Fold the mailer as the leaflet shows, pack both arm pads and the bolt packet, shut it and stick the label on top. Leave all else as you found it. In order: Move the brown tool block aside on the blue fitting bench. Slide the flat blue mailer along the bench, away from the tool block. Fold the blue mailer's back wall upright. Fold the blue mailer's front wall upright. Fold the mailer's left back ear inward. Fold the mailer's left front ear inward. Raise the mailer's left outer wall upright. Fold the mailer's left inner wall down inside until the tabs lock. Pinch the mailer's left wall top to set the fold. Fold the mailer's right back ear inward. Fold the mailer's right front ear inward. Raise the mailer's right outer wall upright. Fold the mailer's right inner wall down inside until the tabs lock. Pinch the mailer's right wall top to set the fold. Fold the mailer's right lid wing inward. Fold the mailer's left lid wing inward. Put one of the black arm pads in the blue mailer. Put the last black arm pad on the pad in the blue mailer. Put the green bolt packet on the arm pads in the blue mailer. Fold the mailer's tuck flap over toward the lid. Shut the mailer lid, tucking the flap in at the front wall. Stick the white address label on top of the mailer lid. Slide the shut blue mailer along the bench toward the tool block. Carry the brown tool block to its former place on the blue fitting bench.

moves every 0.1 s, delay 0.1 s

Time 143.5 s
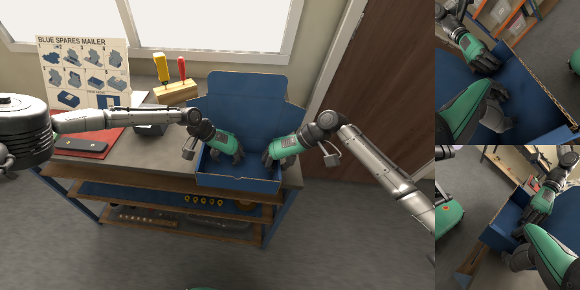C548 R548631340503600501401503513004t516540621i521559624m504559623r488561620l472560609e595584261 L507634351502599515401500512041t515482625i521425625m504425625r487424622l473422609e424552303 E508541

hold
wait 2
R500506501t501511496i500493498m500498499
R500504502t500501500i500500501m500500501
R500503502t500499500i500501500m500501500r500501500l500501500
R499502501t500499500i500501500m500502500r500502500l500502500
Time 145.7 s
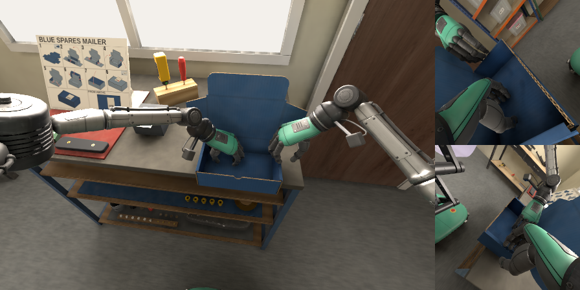C548 R552615339503600501400503505025t515527624i521566625m504567625r488568622l472570609e598579264 L507634351502599515401500512042t515482625i521424625m504425625r487424622l473422609e424552303 E508541

Ri500502501 Li502499501
R507522501
R506520501i500502502 Li502500501
R504514501
R501506501
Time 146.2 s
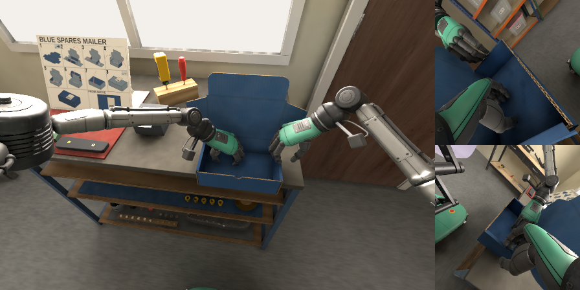C548 R553615339502600501400502505025t515527624i521567625m504568625r488568622l472570609e599579263 L507634351502599515401500512042t515482625i521424626m504425625r487424622l473422609e424552303 E508541

R500501501m500500501 Li502500501
R499497501i500502501 Li502499501
R498498501i500502501
R497503502i500500499m500499499
R500510502i500499499
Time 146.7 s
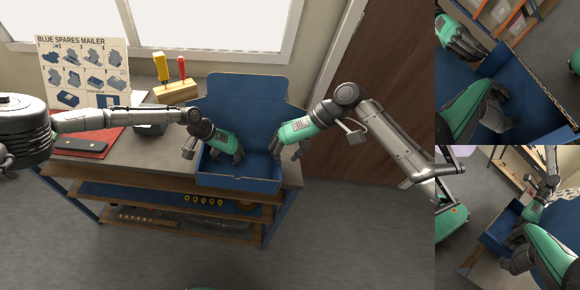C548 R552614338505600500400505505027t515527624i521569627m504568626r488568622l472570609e598578263 L507634350502599514401500512041t515482625i522426626m504425625r487424622l473422609e424552302 E508541

R503514501i500499499 Li501498501
R506516501 Li501498501
R508519501m499501502
R508519501m499502503
R508518501498501498500m499501503
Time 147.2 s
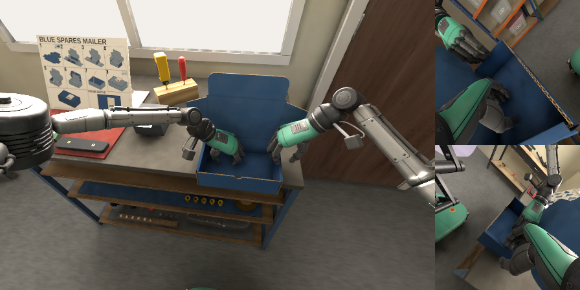C548 R552616339503600502400503504025t515527624i521567625m504566622r488568622l472570609e598579263 L507634351502599515401500512042t515482625i521423626m504425625r487424622l473422609e425552303 E508541

Rm499501504
R508517501 Li501501500
R505510502m499502505
R503503502
R501498502m499503506 Li502501500
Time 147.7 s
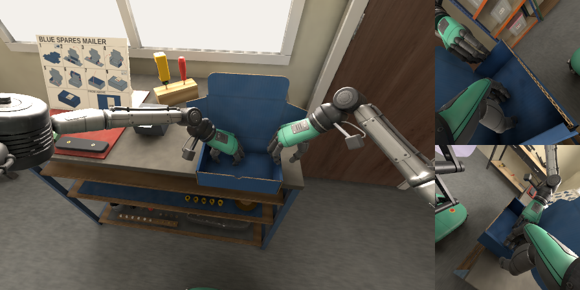C548 R552615339503600501400503505025t515527624i521568625m504566623r488568622l472570609e598579263 L507634351502599515401500512042t515482625i521424625m504425625r487424622l473422609e424552303 E508541

R501493502m499504505
R501485502
R502478502m500501499
R502484501m501498497
Rm501498497 Li501499502
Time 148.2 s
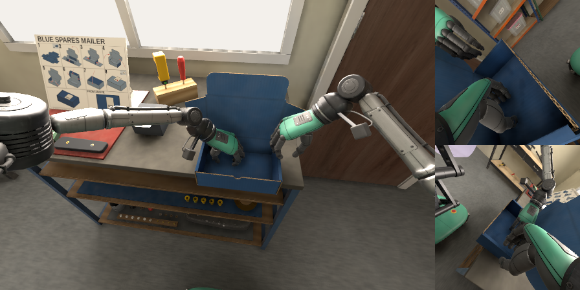C548 R552608338505600500400505505027t515526624i521568625m503569628r488568622l472570609e598577264 L507634350502599514401500512041t515481625i522425625m504425625r487424622l473422609e424552302 E508541

hold
hold
R502501501499505502500t500497500i500503500m500503500r500503500l500503500 Li501498501
R505501501498511504500t500492500i500507500m500508500r500508500l500508500e508501490
R508501500497515506500i500507500 Li500498501
R510501499497517507500
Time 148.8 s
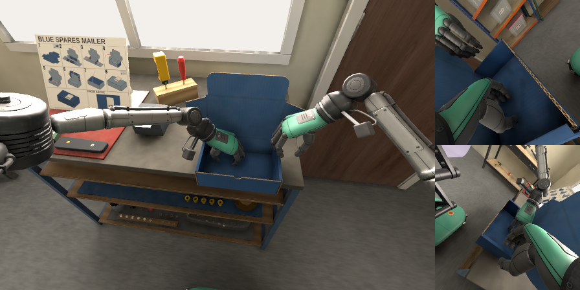C548 R553608338503600499401503512032t515524624i521571625m504571626r488571622l472573609e600577262 L507634350502599514401500512041t515481625i521425626m504425625r487424622l473422609e424552302 E508541

R510501498497517508500
R510501499497517508500
R509501499497517507500
R509501499497518507500
R509501499497518507500
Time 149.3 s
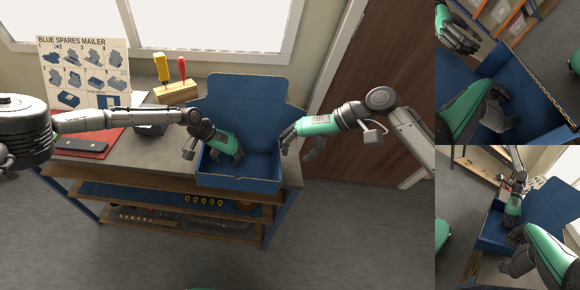C548 R557607337488599495409491541042t515519624i521575625m504576626r488575622l472577609e605580253 L507634350502599514401500513041t515481625i521425626m504425625r487424622l473422609e424552302 E508541

R509502498497517507500
R509502498497517507500
R509501499496517507500
R509501499497517507500 Li501497501
R509501498497518508500
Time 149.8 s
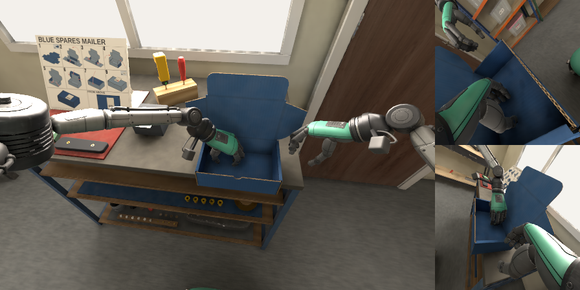C548 R561607335474597496428484568042t515519624i521575625m504576626r488575622l472577609e609582243 L507634350502599514401500513041t515481625i521425626m504425625r487424622l473422609e424552302 E508541

R510502498497518508500 Li501497500
R509501498497517507500
R509501499497517507500
R509501499497517507500
R509502500496517508500
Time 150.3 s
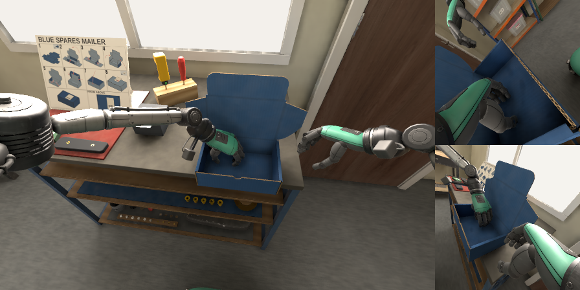C548 R566607334461592502456480587042t515519624i521575625m504576626r488576622l472577609e612583232 L507634350502599514401500513042t515481625i521425625m504425625r487424622l473422609e424552302 E508541

R509501501497517508500 Li501498502
R509501503497517509500
R509501507497516509500
R509501513497515511500 Li502498501
R509501519498514512500
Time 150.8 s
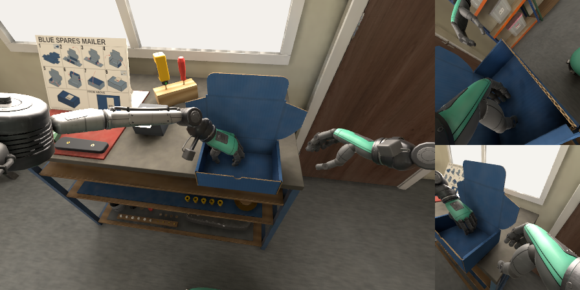C548 R570607334449586510487480597042t515519624i521575625m504576626r488576622l472577609e612584224 L507634350502599514401500513041t515481625i521425625m504425625r487424622l473422609e424552302 E508541

R509501529499512514500 Li502497501
R507501538500510515500
R500503543500507512500
R490505542500504507500 Li501497501
R478505530500502503500
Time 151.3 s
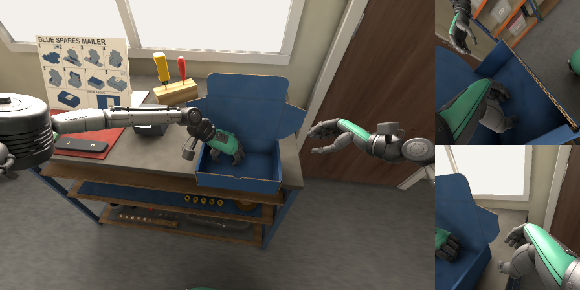C548 R573606350433571520511482598042t515519624i521575625m504576626r488576622l472577609e605590233 L507634350502599514401500512041t515481625i521425625m504425625r487424622l473422609e424552302 E508541

R470504514500501500500
R472503494500501496500
R479501479500501493500
R483500472499502489500
R481500472498502486500 Li500498502
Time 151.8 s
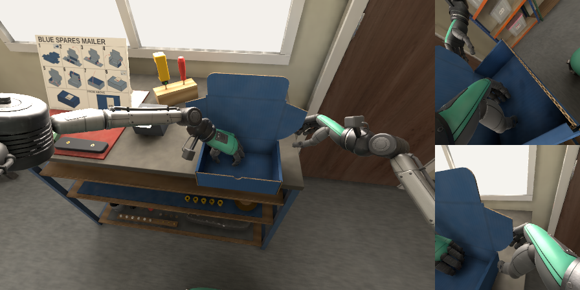C548 R561608353435573522513482598042t515519624i521576625m504576626r488576622l472577609e601592236 L507634350502599514401500513042t515481625i521425625m504425625r487424622l473422609e424552302 E508541

R474500479499503484500i500497500
R467500488502505483500i501494500
R464499499504508485500 Li501496501
R466501508505510487500i501494499 Li501495501
R470502516507511488500 Li501495500
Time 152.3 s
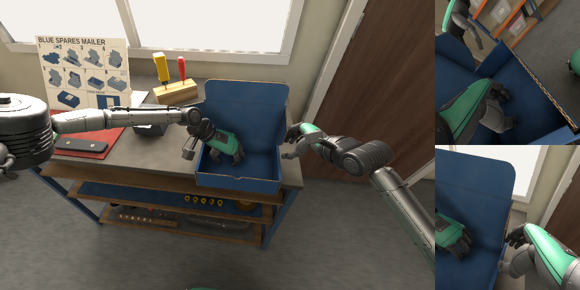C548 R549608344459587529517477596043t515518624i520577626m504576626r488576622l472577609e596597232 L507634350502599514401500513041t515481625i521426626m504425625r487424622l473422609e424552302 E508541

R476504521508510489500
R484505523508508492500i501500500e472509513
R490505522507506494500i501502501e480505511
R493506521507505495500i501503501e483504509
R494506519506504496500i501503501
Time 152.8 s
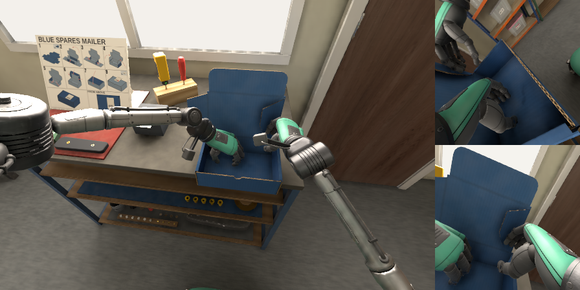C548 R540609353480587545528461588039t515518624i521571625m504575625r488576622l472577609e581603238 L507634350502599514401500513042t515481625i521425625m504425625r487424622l473422609e424552302 E508541

R496504513504502497500i501503500
R498502505501500499500i500502500
R501501493496497502500m501503500
R504499482492495504500i499503500m501504500
R508498473490493506500i499501500 Li502497502
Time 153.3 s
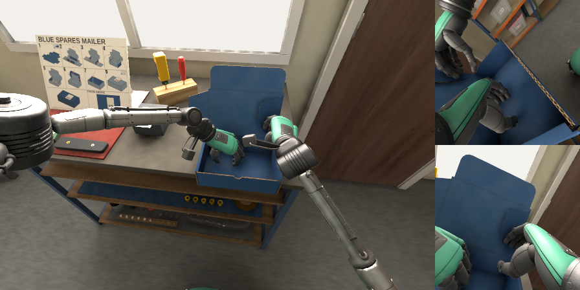C548 R539610356484585550530456585040t515518624i522574625m504573625r488576622l472577609e578604238 L507634350502599514401500512042t515481625i521424625m504425625r487424622l473422609e424552302 E508541

R511498468489491507500
R512498465490489508500i500501500m500499500
R512499464492489509500i500501500
R508500462494491508500
R502501461495492507500
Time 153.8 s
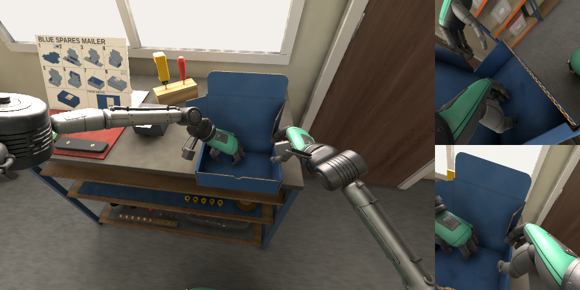C548 R543608339466588533521472594042t515518624i521575625m504576625r488576622l472577609e592600228 L507634350502599514401500512041t515481625i521425626m504425625r487424622l473422609e424552302 E508541

R499501466496493505500
R498501474497495504500i500499500
R499501486
R500501496499499501500 Li501497500
hold
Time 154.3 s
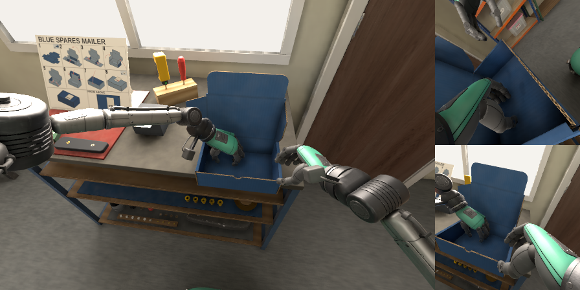C548 R543608323456586525514478597041t515518624i521575625m504575625r488576622l472577609e600595215 L507634351502599514401500512041t515481625i521425626m504425625r487424622l473422609e424552302 E508541

hold
hold
Le502509498
Le500519495
Le499526492
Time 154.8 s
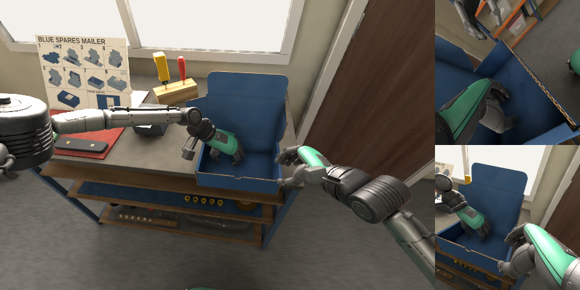C548 R543608323456586525513479597041t515518624i521575625m504575625r488576622l472577609e601595215 L507634350502599514401500513042t515481625i521425625m504425625r487424622l473422609e424553302 E508541

L497513498e499528490
Li501498502e501528489
Le503528489
Le504528488
Le506529487
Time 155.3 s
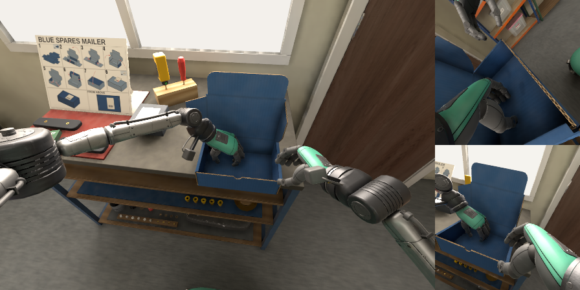C548 R543608323456586525513479597041t515518624i521575625m504575625r488576622l472577609e601595214 L507634350502599514401500513041t515481625i521425626m504425625r487424622l473422609e422565297 E508541

L497514499e508528486
Li502496501e511528486
Le513527485
Le514527484
L497513498e516526484
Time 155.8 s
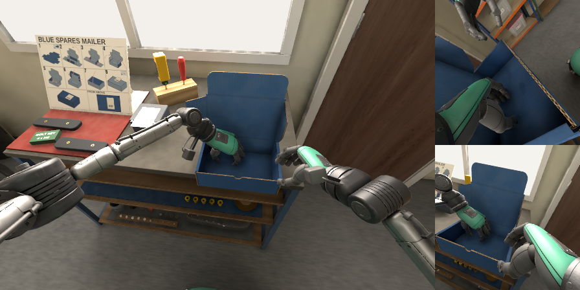C548 R543608323456586525513479597041t515518624i521575625m504575625r488576622l472577609e601595215 L507634351502599514401500513041t515481625i521426626m504425625r487424622l473422609e426579290 E508541

R499501502499496498500 L495503496500499503500e508518487
R497501503499492496500 L493489492499498503500i501496500e495507492
R496500504499488493500 L492470489498496501500
R494499503498485492500 L491454489498494499500i500501499
R493498503498484492500 L488455489497492497500i499503500
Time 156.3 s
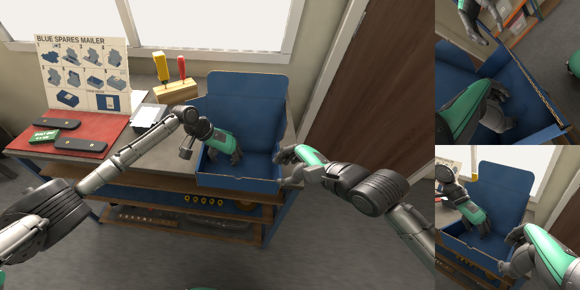C549 R542608322459589520502480598041t515518624i521575625m504575625r488576622l472577609e604592218 L505628347500599513400499509043t515481625i522422626m504425625r487424622l473422609e426585284 E508541

R494500503498484491500 L485463491495489496500i499503500
R494500503499484491500 L483475495494486494500
R494500503498484491500 L481486499494484493500
R493500503498484491500 L481494500493483493500
R492499503498484492500 L481496501493484493500
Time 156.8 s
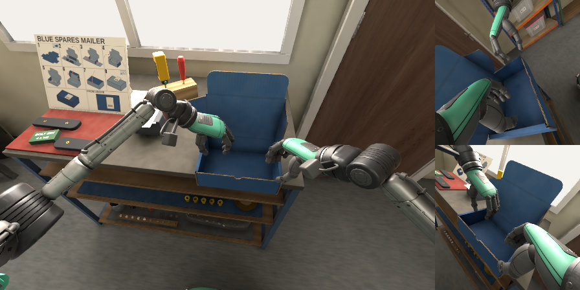C549 R539608324470595506472485595041t515518624i521575625m504575625r488576622l472577609e608587230 L497612343507600506401508488042t515482625i521425626m504425625r487424622l473422609e415583279 E508541

R493499503499484492500 L481497501494484493500
R494499503499484491500 L481498502494483493500
R493500504498484491500 L482498501494483493500
R492500504498484491500 L481498501493484493500
R493501504498484491500 L481499501493484493500
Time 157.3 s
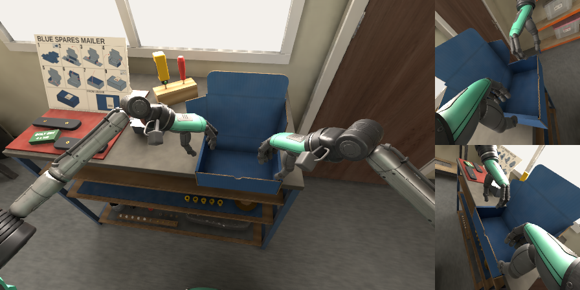C549 R536608325485599496444494583041t515518624i521575625m504575625r488576622l472577609e607584243 L488610344519598499411517458042t515482625i521425626m504425625r487424622l473422609e407584271 E508541

R493501505499484491500 L481498501494483493500
R494501506499484491500 L481498501494483493500
R494502507498484492500 L481498501494484493500
R494503509498484492500 L481498501494484492500
R494503510498484491500 L481498501494484493500
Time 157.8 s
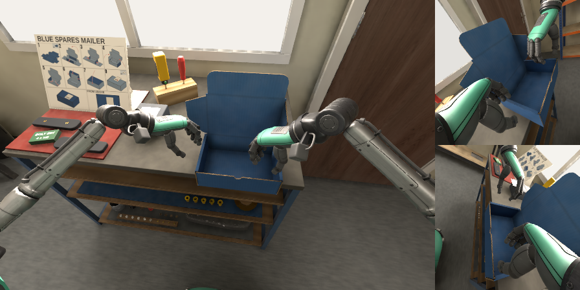C548 R534608328502600491423507563041t515518624i521575625m504575625r488576622l472577609e601582255 L479609344533594496430521432042t515482625i521425626m504425625r487424622l473422609e400584262 E508541

R494503510499485491500 L481498502493484493500
R494504511499485491500 L482498503493484492500
R494504511499484491500 L483498505494484492500
R494504512499484491500 L484499508494484491500
R494505512499484491500 L486499513494485490500
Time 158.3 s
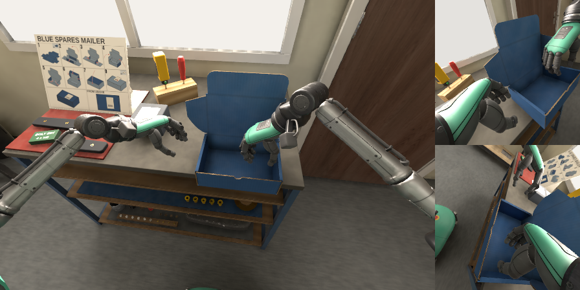C549 R531610333521597492410522539041t515518624i521575625m504575625r488576622l472577609e593578267 L470607345547588497456521413042t515482625i521425626m504425625r487424622l473422609e395584253 E508541

R494507513498484491500 L489499518494486489500
R496515516498486492500 L494498527495488487500
R497525521499489494500 L499499537496490485500
R500533523500493496500 L508501541497493487500
R501537522 L518503540498495491500
